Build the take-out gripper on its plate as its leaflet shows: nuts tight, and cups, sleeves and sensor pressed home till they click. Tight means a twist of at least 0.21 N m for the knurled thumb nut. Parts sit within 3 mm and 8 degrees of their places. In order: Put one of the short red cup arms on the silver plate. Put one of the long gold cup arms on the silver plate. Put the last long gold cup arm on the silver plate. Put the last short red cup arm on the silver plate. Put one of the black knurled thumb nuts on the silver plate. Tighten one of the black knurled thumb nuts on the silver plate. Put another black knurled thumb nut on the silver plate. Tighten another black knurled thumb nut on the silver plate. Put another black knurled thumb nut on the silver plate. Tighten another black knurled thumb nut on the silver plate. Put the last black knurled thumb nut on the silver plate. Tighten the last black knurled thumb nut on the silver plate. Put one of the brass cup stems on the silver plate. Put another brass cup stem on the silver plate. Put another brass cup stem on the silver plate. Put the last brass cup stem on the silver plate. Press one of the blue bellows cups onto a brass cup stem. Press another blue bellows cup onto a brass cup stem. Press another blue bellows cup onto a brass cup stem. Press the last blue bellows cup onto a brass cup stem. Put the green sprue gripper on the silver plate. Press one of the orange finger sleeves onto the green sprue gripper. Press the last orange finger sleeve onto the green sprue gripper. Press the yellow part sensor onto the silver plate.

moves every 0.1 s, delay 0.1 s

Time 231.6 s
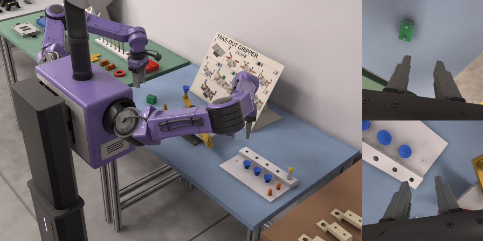C534 R558742581500600501400500509042e529668504 L457741683501600500458500409040e375669692

R516545473e501523486
R508536487e503515497
R503521496e502507500
Re501502501
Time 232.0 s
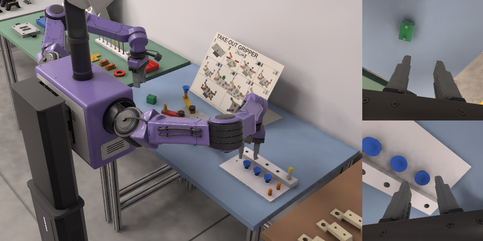C534 R562756574500600500400500508042e530675501 L457741683500600500458500409040e375669692

hold
hold
hold
hold
R500508500
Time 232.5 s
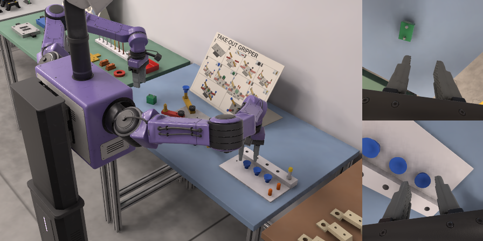C534 R562757574500600500400500508042e530675501 L457741683500600500458500409040e375669692

R500515500
R500520500
R500518500
R500511500
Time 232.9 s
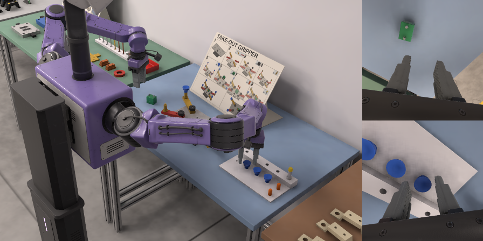C534 R562762574500600500400500509042e531676503 L457741683500600500458500409040e375669692

R500505500
hold
hold
hold
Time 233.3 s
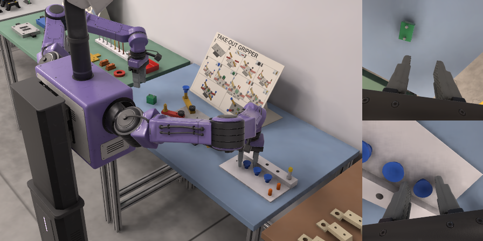C534 R562764574500600500400500508042e531676503 L457741683500600500458500409040e375669692

R500499500500500500460
R500499500500500500460
R500500500500500500470
R500500500
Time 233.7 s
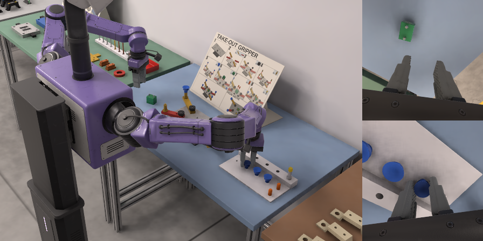C534 R562764574500600500400500508021e531676503 L457741683500600500458500409040e375669692

hold
hold
R500496500
R500488500
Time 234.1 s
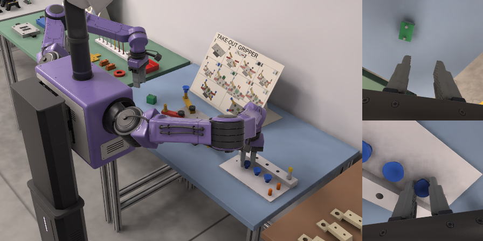C534 R562764574500600500400500508025e531676503 L457741683500600500458500409040e375669692

R499473501
R497455503e494490491
R487447510e495486497
R473450522e497481506
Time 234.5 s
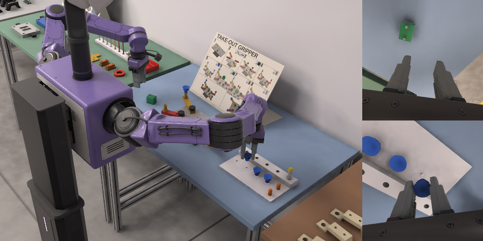C534 R560750575500600501400500509027e529673500 L457741683500600500458500409040e375669692

R460462533e500476519
R452474541e501474530
R447483545e501474537
R445487546e500475541
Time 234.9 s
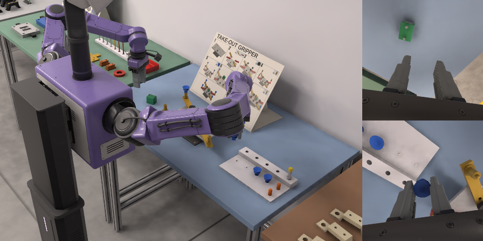C534 R544738590501600500400501508028e529663510 L457741683500600500458500409040e375669692

R445488545e498476545
R445488545e495477546
R445488546e491478550
R445488546e488481552
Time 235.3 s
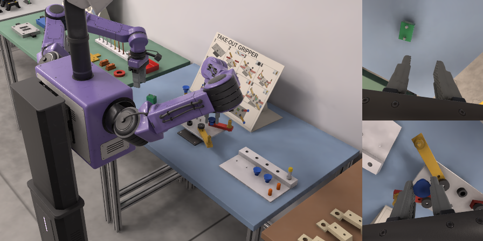C534 R525734607501600500400501509028e528654527 L457741683500600500458500409040e375669692

R445488546e484482552
R445488546e481485552
R445489546e477488552
R445489546e474491552
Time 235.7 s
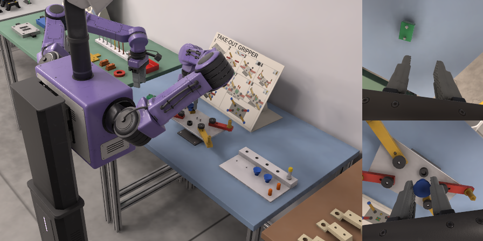C534 R505729624501600499400501508028e521648547 L457741683500600500458500409040e375669692

R447494544e473496550
R451503541e475502547
R462513532
R477519519
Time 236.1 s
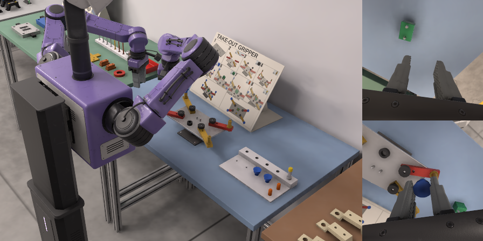C534 R488730640501600499400501508028e512647564 L456741683500600500458500409040e375669692

R490518508
R498512502
R500506500
hold
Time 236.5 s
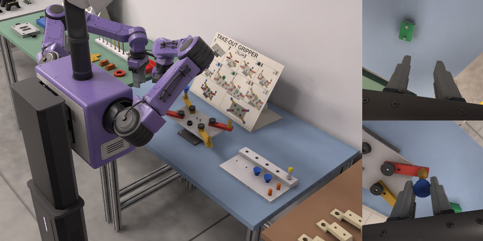C534 R485735642500600500400500508028e511649568 L457741683500600500458500409040e375669692

R500501500
hold
hold
hold
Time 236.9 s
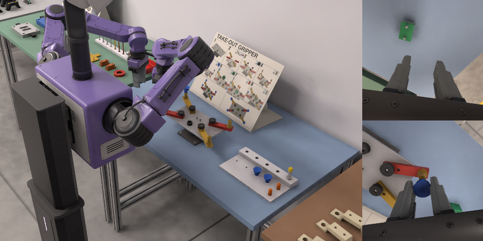C534 R485735642500600500400500508028e511649568 L457741683500600500458500409040e375669692

R500501500499500500500
R500503501498500500500
R501505501
R501505501
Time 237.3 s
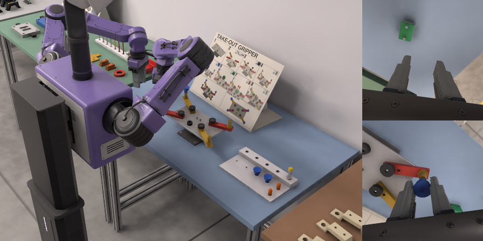C534 R485736642500600498400500508028e511650569 L457741683500600500458500409040e375669692

R500505501
R500505500
R500506500
R500505500
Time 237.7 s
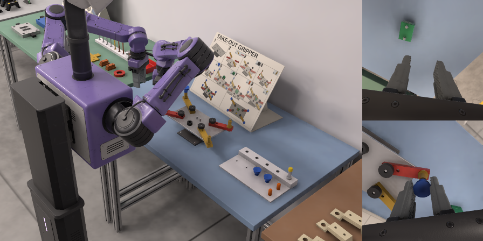C534 R486738642500600498400500508028e511651570 L457741683500600500458500409040e375669692

R500505500
R500505500
R500506500
R500508500
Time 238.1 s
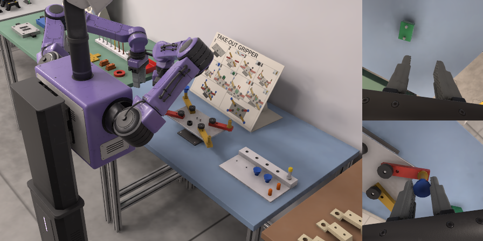C534 R485738642500600499400500508028e511651570 L457741683501600500458501409040e375669692

R500509500
R500510500
R501511500499500501500
R501501501
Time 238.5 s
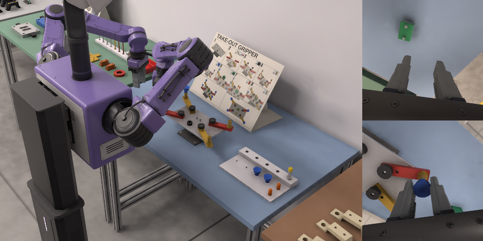C534 R485738642500600499400501508028e511651570 L456741683501600500458501409040e375669692

hold
R500501501500500500500
R500501500
hold
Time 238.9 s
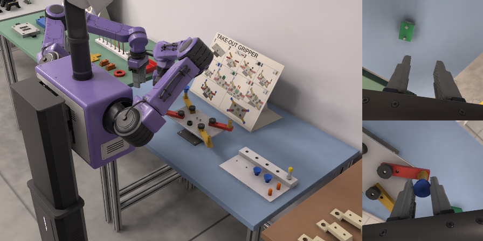C534 R485738642500600498400500508028e511651570 L457741683500600500458500409040e375669692

hold
R500501500499500501514
hold
hold
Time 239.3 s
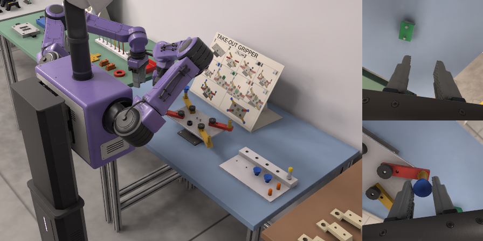C534 R485739642500600498400500508042e511651570 L457741683500600500458500409040e375669692

hold
R500497499
R500489499
R504480497
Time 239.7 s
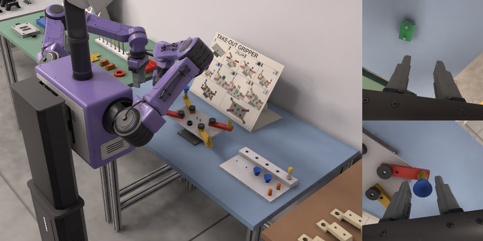C534 R485737642499600498400500508042e511650570 L457741683500600500458500409040e375669692

R517473486500499500500
R531473473500498500500e519489462
R545484460500497500500e528496451
R554498452500496500500e531503446
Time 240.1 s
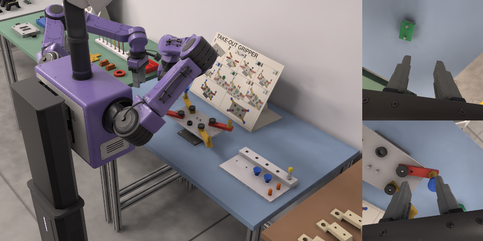C534 R495728634500600499400500506042e516647558 L456741683501600500458500409040e375669692

R557508449500496500500e530509443
R558511450500496500500e526513443
R557511450499496499500e522517443
R557511449499496499500e518519443
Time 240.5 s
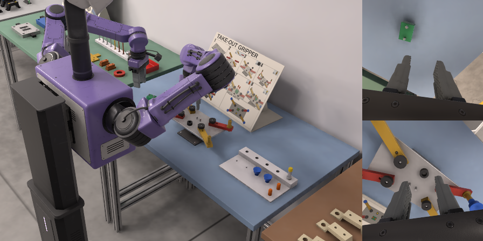C534 R516731615499600499400499501042e526651536 L457741683501600500458500409040e375669692

R557511449499496499500e513521443
R557511449500497500500e509524445
R557511449500497500500e505527447
R557511449499496500500e501527450
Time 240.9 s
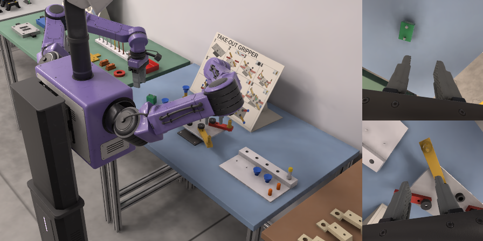C534 R536735596499600500400499497042e529660514 L457741683501600500458500409040e375669692

R558512449499496499500e498528456
R557512449499496499500e496528461
R557514450499496499500e495527466
R554520452499497499500e496526474
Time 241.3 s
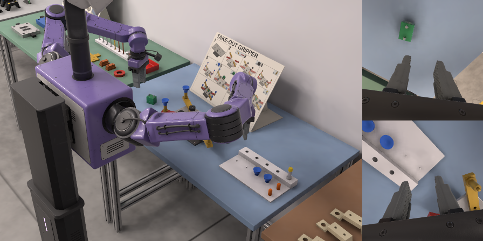C534 R557739577499600500400499491042e528671499 L457741683501600500458500409040e375669692

R544535461499498500500
R531546472500498499500
R517541484
R507527493
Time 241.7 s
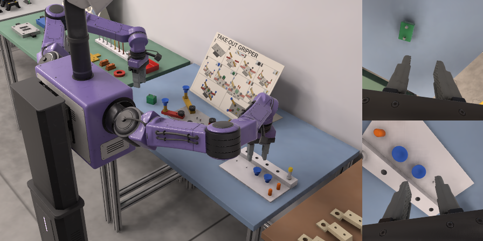C534 R569753565499600500401499489042e528678495 L457741683500600500458500409040e375669692

hold
R500504500
hold
hold
R500502500
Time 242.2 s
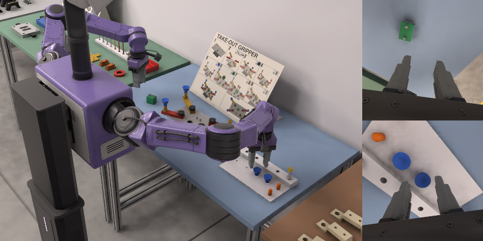C534 R570756564500600500401500488042e528678495 L457741683500600500458500409040e375669692

R500508500
R499515500
R500519500
R500518500
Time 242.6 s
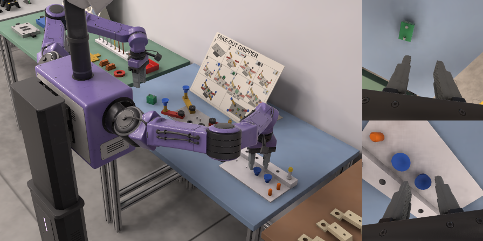C534 R570760564500600500401500488042e529679496 L457741683500600500458500409040e375669692

R500512500
R500505500500500500500
hold
hold
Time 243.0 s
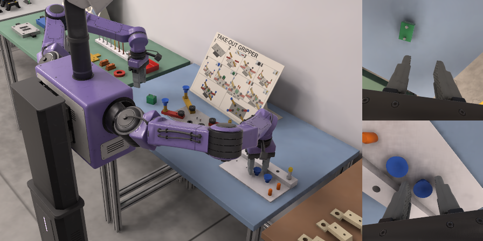C534 R570764564500600500401500489042e529679497 L457741683500600500458500409040e375669692

R500500500500500500460
R500500500500500500460
R500500500500500500472
hold
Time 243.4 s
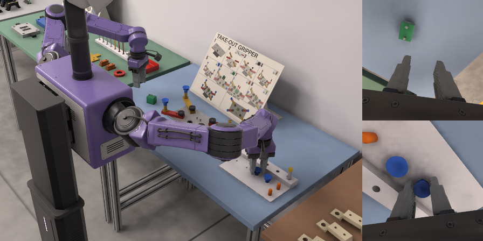C534 R570764564500600500401500489023e529679497 L457741683500600500458500409040e375669692

hold
hold
R500499500
R500492500
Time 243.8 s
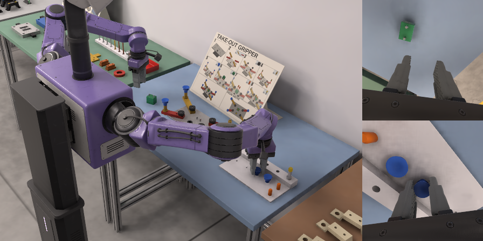C534 R570764564500600500401500489026e529679497 L457741683500600500458500409040e375669692

R498484503
R493472514500502500500
R487464527500503500500
R481461541499505500500e506480525
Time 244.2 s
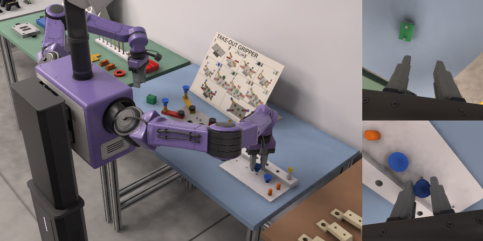C534 R569757567500600500401500490028e529676499 L457741683500600500458500409040e375669692

R477464550499506501500e507476535
R474467554500506501500e506475540
R474468555501506500500
R474468555501506500500
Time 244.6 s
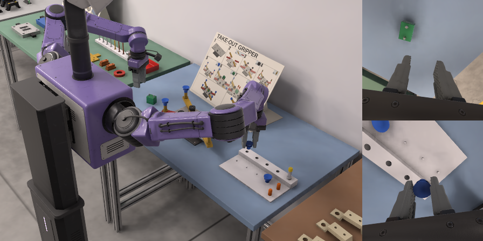C534 R561743586500600499400500497028e531666512 L457741683500600500458500409040e375669692

R474469554501506500500
R476474552500506500500e495481544
R478482546500506500500
R485496533
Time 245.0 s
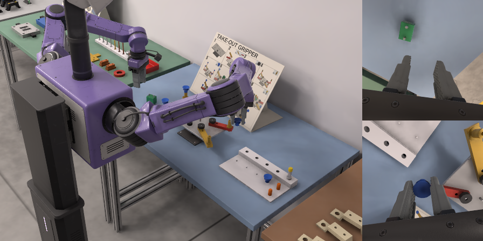C534 R552733606500600499400500505028e530658529 L457741683500600500458500409040e375669692

R491506519501502501500
R497510507
R500507502
hold
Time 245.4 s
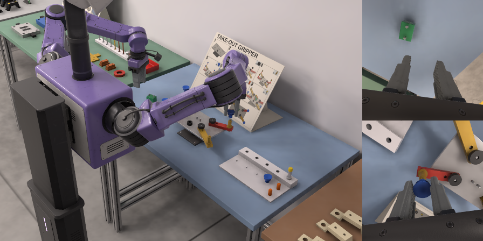C534 R548734613499600500400499508028e530658534 L457741683500600500458500409040e375669692

hold
hold
hold
R500500499
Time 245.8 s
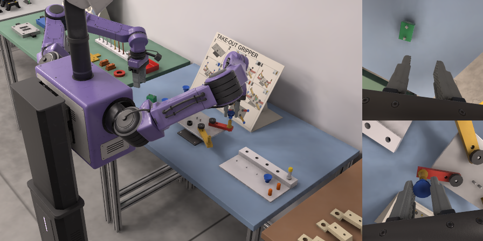C534 R549735613499600500400499508028e530658534 L457741683500600500458500409040e375669692

hold
R499502500
R499504502
R500506502
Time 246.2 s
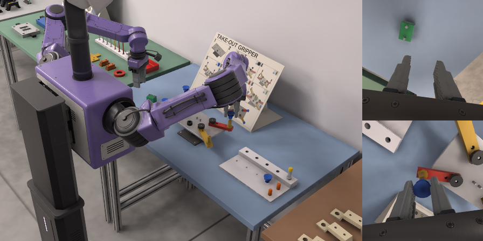C534 R548735613499600500400499508028e530659535 L457741683500600500458500409040e375669692

R500505501
R500505500
R500506500
R500506500
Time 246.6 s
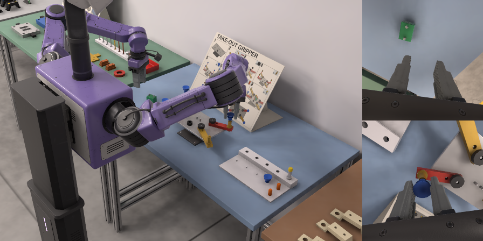C534 R548738614499600500400499508028e531659535 L457741683500600500458500409040e375669692

R500505500
R500504500
R500505500
R500506500500500500500
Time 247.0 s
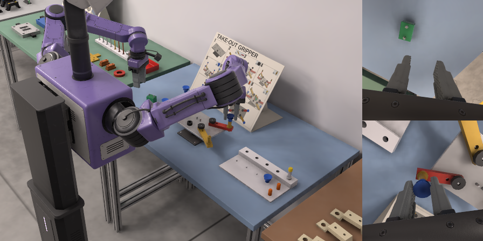C534 R549738614500600500400500508028e531660535 L456741683501600500458501409040e375669692

R500508500
R500509500
R500510499
R500512499
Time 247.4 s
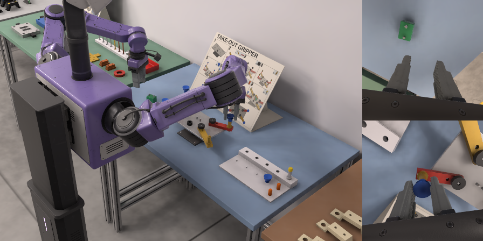C534 R548739614500600500400500508028e531660535 L456741683501600500458501409040e375669692

R500513500
R501501500500500500500
hold
hold
